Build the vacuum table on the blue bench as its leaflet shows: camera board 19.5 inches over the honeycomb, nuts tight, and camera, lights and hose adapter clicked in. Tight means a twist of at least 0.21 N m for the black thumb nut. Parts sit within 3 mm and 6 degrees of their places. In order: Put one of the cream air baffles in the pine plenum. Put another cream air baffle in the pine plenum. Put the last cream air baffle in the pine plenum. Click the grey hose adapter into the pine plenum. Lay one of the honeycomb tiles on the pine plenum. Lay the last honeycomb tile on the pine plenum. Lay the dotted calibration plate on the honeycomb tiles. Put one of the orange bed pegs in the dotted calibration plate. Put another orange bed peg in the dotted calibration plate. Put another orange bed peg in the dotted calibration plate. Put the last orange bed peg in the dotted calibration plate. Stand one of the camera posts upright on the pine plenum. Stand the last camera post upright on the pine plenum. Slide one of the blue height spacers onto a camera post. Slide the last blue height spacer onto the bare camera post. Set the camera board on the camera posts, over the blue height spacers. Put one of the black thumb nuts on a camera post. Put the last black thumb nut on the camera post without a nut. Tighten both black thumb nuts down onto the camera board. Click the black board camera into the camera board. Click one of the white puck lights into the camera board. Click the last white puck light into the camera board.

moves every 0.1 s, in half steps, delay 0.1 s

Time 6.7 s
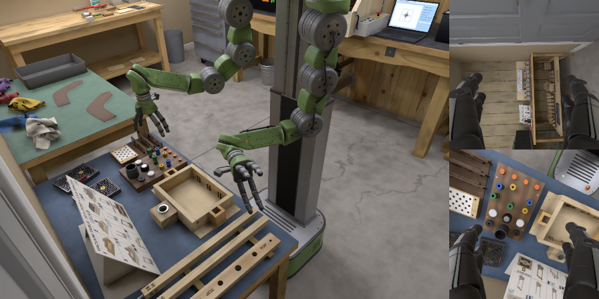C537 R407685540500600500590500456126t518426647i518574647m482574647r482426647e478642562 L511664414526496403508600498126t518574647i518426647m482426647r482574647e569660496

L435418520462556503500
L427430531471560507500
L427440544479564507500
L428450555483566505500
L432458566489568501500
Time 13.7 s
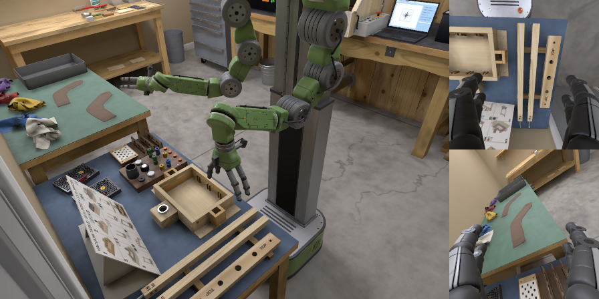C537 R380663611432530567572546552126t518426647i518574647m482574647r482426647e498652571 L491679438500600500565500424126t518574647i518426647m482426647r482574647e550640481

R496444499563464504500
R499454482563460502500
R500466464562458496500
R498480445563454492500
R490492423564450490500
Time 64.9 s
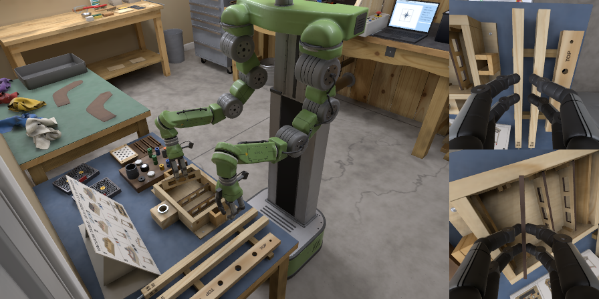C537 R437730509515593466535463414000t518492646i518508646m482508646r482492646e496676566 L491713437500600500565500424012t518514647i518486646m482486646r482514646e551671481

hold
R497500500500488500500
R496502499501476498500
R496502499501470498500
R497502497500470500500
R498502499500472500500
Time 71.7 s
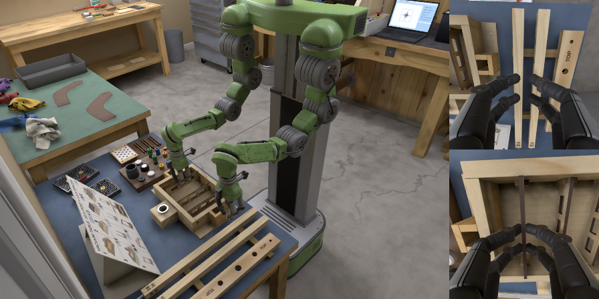C537 R438734506500600500564500423000t518492645i518508646m482508646r482492646e494676559 L491713437500600500565500424012t518514647i518486646m482486646r482514646e551671481

R502498501
R502502501
R502516501
R502528501
R502530501
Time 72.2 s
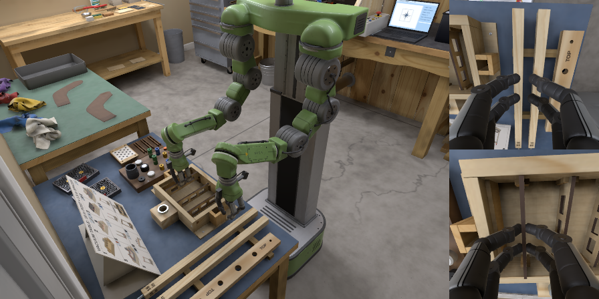C537 R438736506500600501564501423000t518492645i518508646m482508646r482492646e493677558 L491713437500600500565500424012t518514647i518486646m482486646r482514646e551671481

R502522501
R502510501
hold
R502500501
hold
Rt500513494i500483492m500482491r500520490
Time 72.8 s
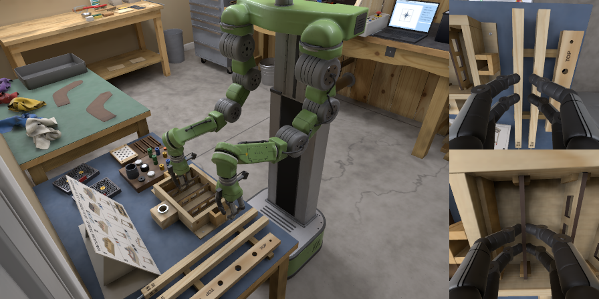C537 R438741506500600501564500423002t518491646i518508647m482509646r482491646e494678559 L491713437500600500565500424012t518514647i518486646m482486646r482514646e551671481

Rt500504498i500494498m500493498r500507497
Rt500499500i500501500m500501500r500499500
Rt500499500i500501500m500501500r500499500
Rt500498500i500502500m500502500r500499500
Rt500498500i500502500m500502500r500498500
Rt500494500i500507500m500506500r500493500
Rt500493500i500509500m500508500r500491500
Ri500507500r500493500
hold
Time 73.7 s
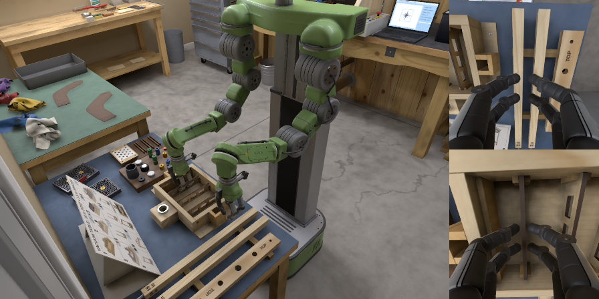C537 R438741506500600501564500423014t518485646i518515647m482514646r482485647e494678559 L491713437500600500565500424012t518514647i518486646m482486646r482514646e551671481

Rt500499501
Ri500501500
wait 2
R502476501t500497500i500502500m500502500r500498500
R499450502t500492500i500508500m500508500r500492500
R488424506t500487500i500513500m500513500r500487500
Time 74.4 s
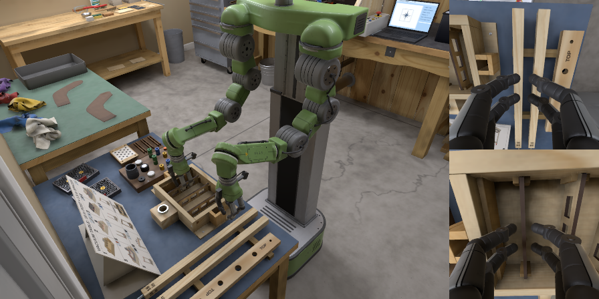C537 R438739506500600501564501423022t518481647i518519647m482519647r482481647e494677559 L491713437500600500565500424012t518514647i518486646m482486646r482514646e551671481

R470412515t500487500i500513500m500513500r500487500
R435432527
R405464539m500505500r500495500
R392486544500498500500
R388496546
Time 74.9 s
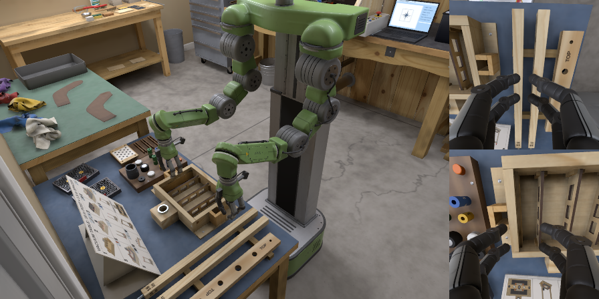C537 R424722511500600500564500423051t518466647i518533647m482533647r482467647e486671556 L491713437500600500565500424012t518514647i518486646m482486646r482514646e551671481

R387498548
R387496548
R391496546
R392498544
R406498540
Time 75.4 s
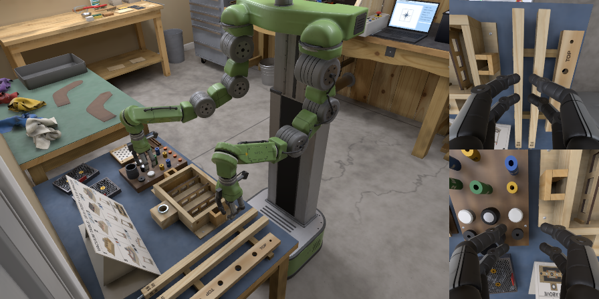C537 R396721523501600500565499424052t518466647i518534647m482534647r482466647e464665553 L491713437500600500565500424012t518514647i518486646m482486646r482514646e551671482

R424498531
R451508520
R476516511500498503500
R493512505
hold
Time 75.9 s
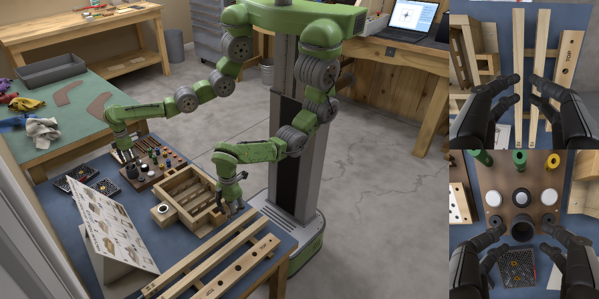C537 R376723531501600500565499424052t518466647i518534647m482534647r482466647e449659554 L491713438500600500565500424012t518514647i518486646m482486646r482514646e551671482

hold
hold
hold
hold
R504498498
hold
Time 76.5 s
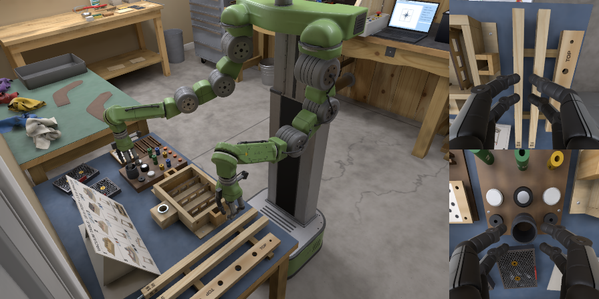C537 R375724531500600500565500424052t518466647i518534647m482534647r482466647e449659554 L491713438500600500565500424012t518514647i518486646m482486646r482514646e551671482

hold
hold
R500516500
R499534502
R499538502
R502530501499500502500
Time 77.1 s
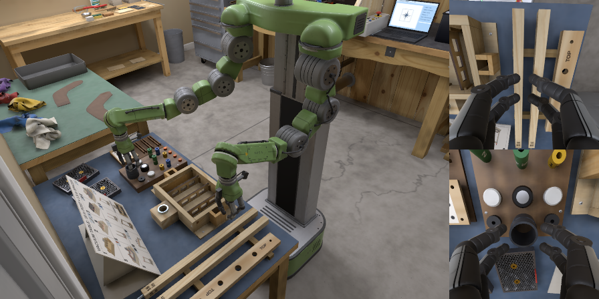C537 R375727531501600500565500424052t518466647i518534647m482534647r482466647e449660554 L491713438500600500565500424012t518514647i518486646m482486646r482514646e551671482

R502516501
hold
hold
hold
Rt500503500i500497500m500497500r500503500
R503498500t500509500i500491500m500491500r500508500
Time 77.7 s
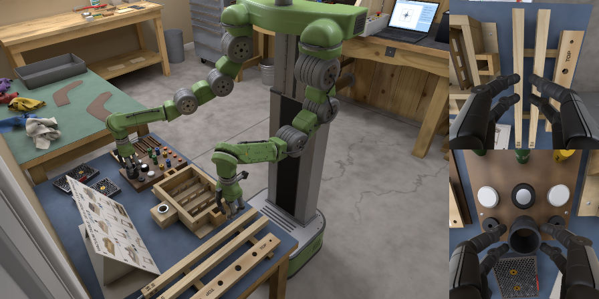C537 R375732531500600500565500424052t518466647i518534647m482534647r482466647e448661554 L491713438500600500565500424012t518514647i518486646m482486646r482514646e551671482

Rt500504500i500498500m500498500r500502500
Rt500512497i500483496m500483496r500517496
Rt500527489i500463484m500463484r500538484
Rt500538481i500449470m500449470r500551470
R503494500t500536481
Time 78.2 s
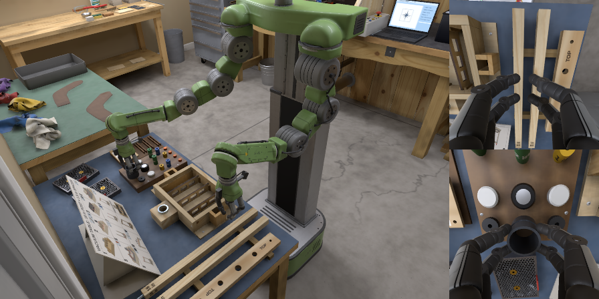C537 R375733531500600500565500424034t518475646i518525646m482525646r482475646e448661554 L491713438500600500565500424012t518514647i518486646m482486646r482514646e551671482

R503476500i500452470m500452470r500548470
R503456500m500453471r500547472
R507438495t499533483e503492497 Le498498499
R517432483t498534483m500452470r500547471
R537448450
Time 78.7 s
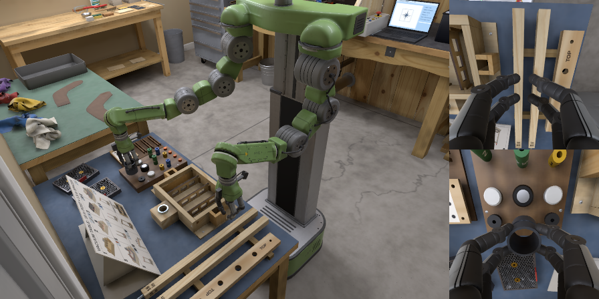C537 R375726531500600500565500424031t520477645i518524645m482523645r482477645e450660554 L491713438500600500565500424012t518514647i518486646m482486646r482514646e551671482

R562474419
R573492402t499533483i500453471m500453471r500546472
R577498398
R577498398
R575498401
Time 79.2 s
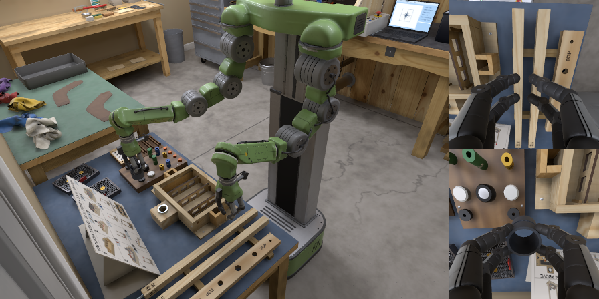C537 R390718510499600500565501424030t520477645i518524645m482523645r482477645e459661546 L491713437500600500565500424012t518514647i518486646m482486646r482514646e551671482

R575498401t498532484m501454472
R576500402
R575500404
R572498404
R564502418
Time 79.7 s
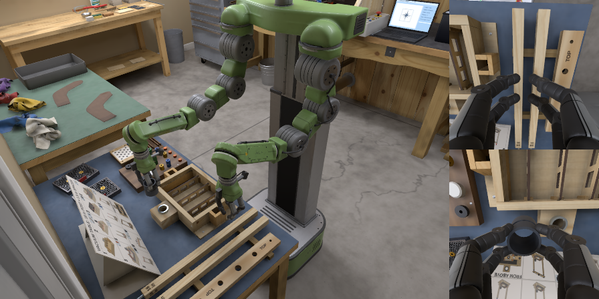C537 R411718482499600500565501424031t520477645i518524645m482523645r482477645e468659535 L491713437500600500565500424012t518514647i518486646m482486646r482514646e551671482

R550508435
R530518463
R513528487
R502520501i501453471m501453471r501546472
R500504503
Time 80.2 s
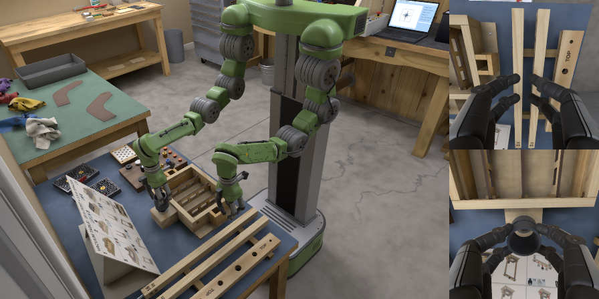C537 R422722467500600501565501424031t520477645i518524645m482523645r482477645e471658527 L491713437500600500565500424012t518514647i518486646m482486646r482514646e551671482

hold
hold
hold
Ri501453471m501453471r501546472
R500498503i501453471m501453471r501546472
R499498504i501453471m501453471r501546472
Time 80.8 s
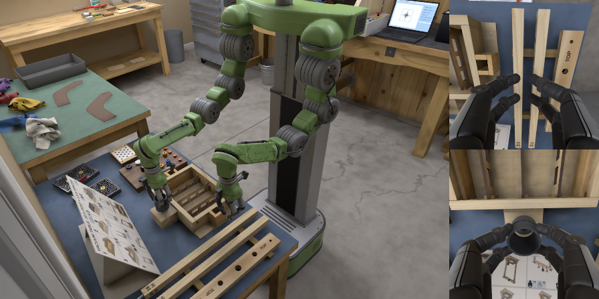C537 R422723467500600500565500424031t520477645i518524645m482523645r482477645e471659527 L491713437500600500565500424012t518514647i518486646m482486646r482514646e551671482

Ri501453471m501453471r501546472
Ri501453471m501453471r501546472
Ri501453471m501453471r502546472
Ri502453471m502453471r502546472
R502500501i502453471m502453471r502546472
R504502501i502453471m502453471r502546472
R504502501i502453471m502453471r502546472
R502502501i502453471m502453471r502546472
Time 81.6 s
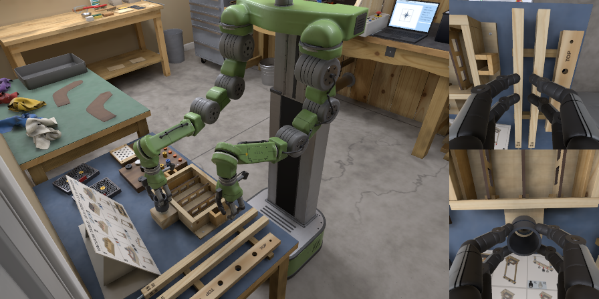C537 R422723468500600500565500424031t520477645i518524645m482523645r482477645e471659527 L491713437500600500565500424012t518514647i518486646m482486646r482514646e551671482

R502506501i502453471m502453471r502546472
R502514501i502453471m502453471r502546472
R502518501i502453471m502453471r502546472
R500516503i502453471m502453471r502546472
R502518504i502453471m502453471r502546472
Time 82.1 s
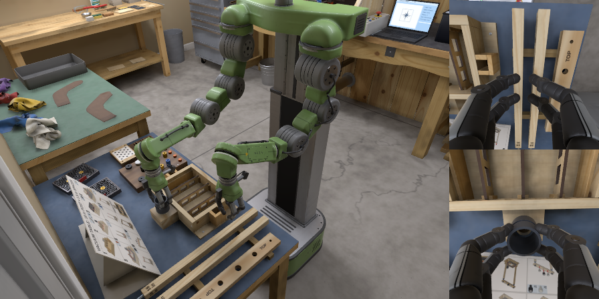C537 R422726467500600500565500424031t520477645i518524645m482523645r482477645e471660527 L491713437500600500565500424012t518514647i518486646m482486646r482514646e551671482

R502524504i502453471m502453471r502547472
R502526504i502453471m502453470r502547471
R502530504i502452471m502453470r502547471
R502530504t499533483m500453471
hold
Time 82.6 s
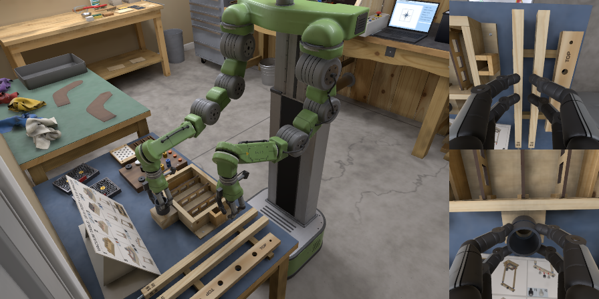C537 R422728467500600500565500424031t520477645i518524645m482523645r482477645e470660527 L492713438500600500565500424012t518514647i518486646m482486646r482514646e551671481

Rt499534482i500452470m500452470r500548470
hold
hold
R502514504
R502506504
R502500504
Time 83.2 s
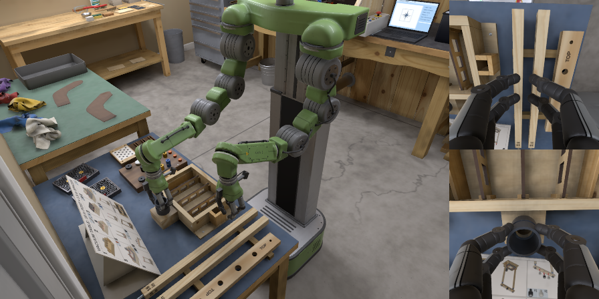C537 R422728467500600499565500424030t520478644i518524645m482523645r482477645e470661527 L491713437500600500565500424012t518514647i518486646m482486646r482514646e551671481

R503492503
hold
R502492501
hold
hold
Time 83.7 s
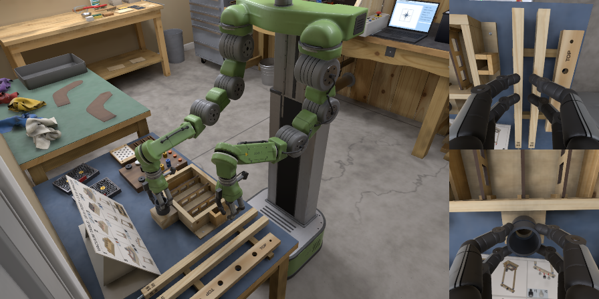C537 R422728467500600500565500424030t520478645i518523645m482523645r482477645e471661527 L491713437500600500565500424012t518514647i518486646m482486646r482514646e551671482

Rt498526489i500462481m500462481r500538481
Rt499509497i500485496m500486496r500514496
Rt500499500i500500501m500500501r500500501
Rt500499500i500501500m500501500r500499500
Rt500499499i500501499m500501499r500499499
Rt500499499i500501499m500501499r500499499
Rt500495500i500505500m500505500r500495500
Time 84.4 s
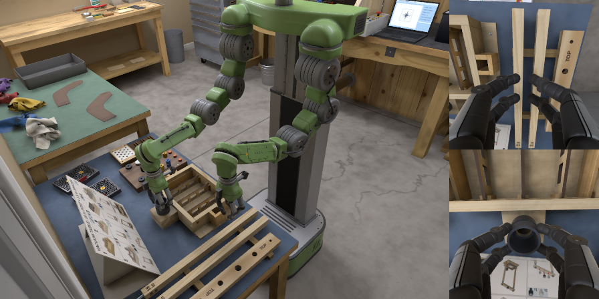C537 R422727467500600500565500424037t520474645i518527646m482526646r482473646e471660527 L491713437500600500565500424012t518514647i518486646m482486646r482514646e551671482

Rt499492501i500507500m500508500r500493500
Rt498491502i500508501m500508501r500493501
Rt498496502i500505501m500505501r500496501
R502498504t499499501i500502501
R500488503
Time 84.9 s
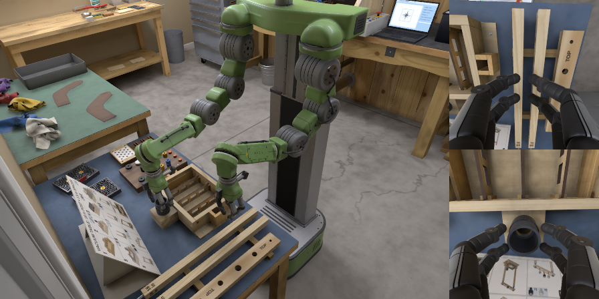C537 R422727467500600500565500424053t519465647i518535647m482534647r482466646e471660527 L491713437500600500565500424012t518514647i518486646m482486646r482514646e551671482

R502478501i500499500m500499500
R503476503
R503480503
R502490501
hold
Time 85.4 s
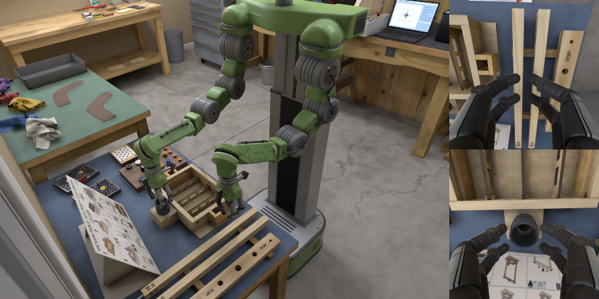C537 R422723468500600500565500424052t519466647i518534647m482534647r482466647e471659528 L491713437500600500565500424012t518514647i518486646m482486646r482514646e551671482

hold
R496482512t500506500i500494500m500494500r500506500 L490486510
R489470527500496500500t500512500i500489500m500489500r500511500 L475474521
R472478560500490500500t500512500i500488500m500488500r500512500 L447484544500498500500
R459492590500486500500t500513500i500488500m500488500r500512500 L417502564500496500500
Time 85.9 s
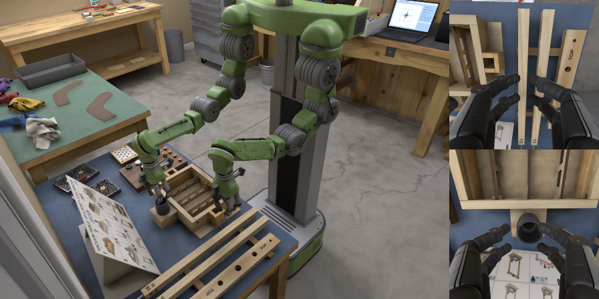C537 R420719471500600500567500426038t519474647i518528647m482528647r482472647e471658529 L487710440500600500565500424012t518514647i518486646m482486646r482514646e550669482

R448498607500484500500t500503500i500494500m500494500r500506500 L400508576500496500500
R445498610501482498500t500512496i500484495m500484495r500516495 L398510579500496500500
R447498611501482498500t500503500i500498500m500498500r500502500 L398510579499494502500
R450496606500482500500t500503499i500496499m500497499r500504499 L398510579500494503500
R456496593502484501500t500514494i500480491m500480491r500520491 L398510579500496503500
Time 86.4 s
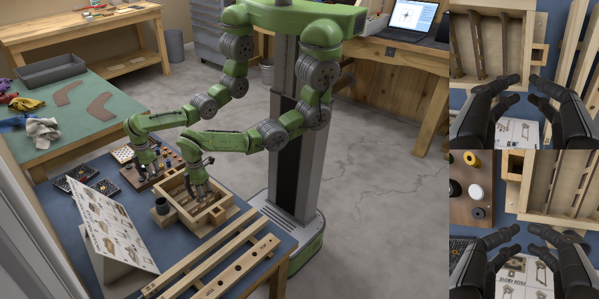C537 R405718501500600499578499437012t519486645i518514645m482514645r482486645e469663543 L460713461501600500568499427012t518514647i518486647m482486647r482514646e534665484

R464500576502488501500t500500501i500500501m500500501r500500501 L402508578500496503500
R478512549502492501500t500507498i500490497m500490497r500509497 L411508569500496503500
R491518524t500493503i500509504m500508504r500492504 L425506558500496503500
R499512507t500496502 L446504541
L466502526501498506500
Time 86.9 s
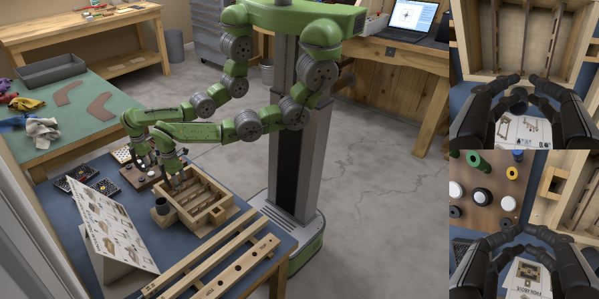C537 R398721515500600499583500444003t519490645i518508644m482509644r482491644e467665551 L435715480502600500571498429012t518514647i518486647m482486647r482514647e513656489

L484500513
hold
hold
hold
L503498500500500500500
hold
